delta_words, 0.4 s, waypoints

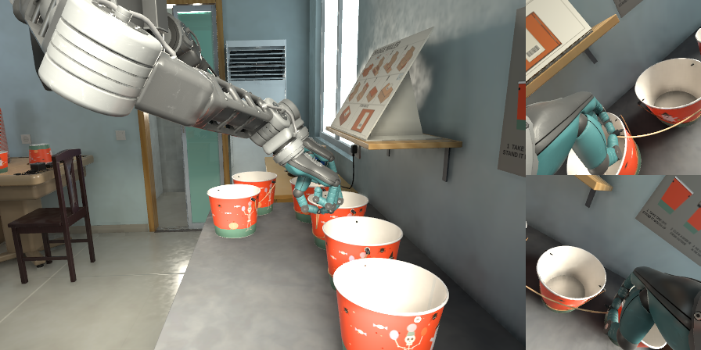R 111 242 691, 1 100 0, 99 -1 -15, 0, tips 19 38 105, 19 54 107, 7 45 63, -10 43 56. L 155 246 970, 0 100 0, -99 0 15, 0, tips 18 -38 105, 19 -55 107, 6 -45 62, -10 -43 56. Base. Camera 453, -1 21 98, 100 2 0

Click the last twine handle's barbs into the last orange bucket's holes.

R right 0 tipaway 0 open 1t501518490i504483486m500499500r500500500 L up 1 tipaway 0t502484491i504518487m500500500r500500500 B534506387
